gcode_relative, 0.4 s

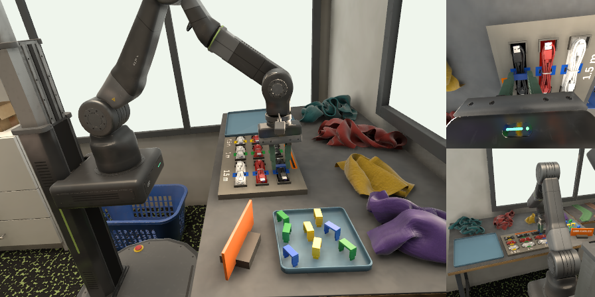R 587 -120 41, 1 0 -100, -100 -1 -1, 28. Base. Camera 510 -841 433, -10 90 -41, 99 6 -11

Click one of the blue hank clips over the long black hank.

G91 G1 X-0.1 Y-0.1 Z-4.8 A0.0 B0.0 C0.0 S0.0
